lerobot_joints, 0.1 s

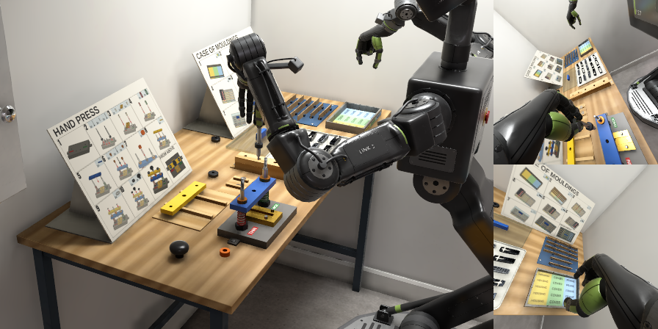R joints 117 98 -85 129 79 -93 48, 343 -420 232, 0 1 -100, 94 -34 0, 27, tips 15 18 125, 15 75 126, 7 44 74, -10 40 66, -21 39 60. L joints 69 62 -29 101 112 -103 -31, 398 295 266, 0 0 -100, -26 96 0, 0, tips 15 -40 124, 21 -56 125, 4 -55 125, -12 -50 122, -28 -52 109. Torso joints 342. Base. Camera -184 1580 828, 39 -81 -43, -90 -44 2
{"right_j1.pos": 116.7, "right_j2.pos": 97.8, "right_j3.pos": -84.6, "right_j4.pos": 129.4, "right_j5.pos": 79.3, "right_j6.pos": -93.0, "right_j7.pos": 48.4, "right_grip.pos": 28, "right_thumb_x.pos": 15.1, "right_thumb_y.pos": 18.0, "right_thumb_z.pos": 124.7, "right_index_x.pos": 15.1, "right_index_y.pos": 75.5, "right_index_z.pos": 125.7, "right_middle_x.pos": 6.5, "right_middle_y.pos": 43.9, "right_middle_z.pos": 74.3, "right_ring_x.pos": -9.9, "right_ring_y.pos": 39.9, "right_ring_z.pos": 65.8, "right_little_x.pos": -21.5, "right_little_y.pos": 38.8, "right_little_z.pos": 59.8, "left_j1.pos": 69.2, "left_j2.pos": 62.5, "left_j3.pos": -28.9, "left_j4.pos": 100.7, "left_j5.pos": 111.8, "left_j6.pos": -103.0, "left_j7.pos": -30.7, "left_grip.pos": 0, "left_thumb_x.pos": 15.1, "left_thumb_y.pos": -40.4, "left_thumb_z.pos": 124.2, "left_index_x.pos": 21.4, "left_index_y.pos": -56.2, "left_index_z.pos": 125.2, "left_middle_x.pos": 3.8, "left_middle_y.pos": -55.2, "left_middle_z.pos": 125.2, "left_ring_x.pos": -12.3, "left_ring_y.pos": -49.9, "left_ring_z.pos": 121.8, "left_little_x.pos": -28.0, "left_little_y.pos": -52.0, "left_little_z.pos": 109.4, "t1.pos": 341.9, "forward.pos": 0.0, "left.pos": 0.0, "turn_left.pos": 0.0}

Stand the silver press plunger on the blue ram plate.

{"right_j1.pos": 116.7, "right_j2.pos": 97.8, "right_j3.pos": -84.6, "right_j4.pos": 129.4, "right_j5.pos": 79.2, "right_j6.pos": -93.0, "right_j7.pos": 48.4, "right_grip.pos": 28, "right_thumb_x.pos": 15.7, "right_thumb_y.pos": 17.9, "right_thumb_z.pos": 124.5, "right_index_x.pos": 15.0, "right_index_y.pos": 75.8, "right_index_z.pos": 125.6, "right_middle_x.pos": 5.7, "right_middle_y.pos": 43.9, "right_middle_z.pos": 73.7, "right_ring_x.pos": -10.1, "right_ring_y.pos": 40.0, "right_ring_z.pos": 65.1, "right_little_x.pos": -20.9, "right_little_y.pos": 38.8, "right_little_z.pos": 59.1, "left_j1.pos": 60.7, "left_j2.pos": 68.3, "left_j3.pos": -26.7, "left_j4.pos": 101.5, "left_j5.pos": 112.7, "left_j6.pos": -99.6, "left_j7.pos": -37.9, "left_grip.pos": 0, "left_thumb_x.pos": 15.9, "left_thumb_y.pos": -48.7, "left_thumb_z.pos": 121.4, "left_index_x.pos": 20.1, "left_index_y.pos": -50.1, "left_index_z.pos": 123.1, "left_middle_x.pos": 4.2, "left_middle_y.pos": -51.4, "left_middle_z.pos": 123.4, "left_ring_x.pos": -12.3, "left_ring_y.pos": -50.6, "left_ring_z.pos": 121.7, "left_little_x.pos": -27.9, "left_little_y.pos": -52.0, "left_little_z.pos": 109.4, "t1.pos": 341.9, "forward.pos": 0.1, "left.pos": 0.1, "turn_left.pos": 0.0}
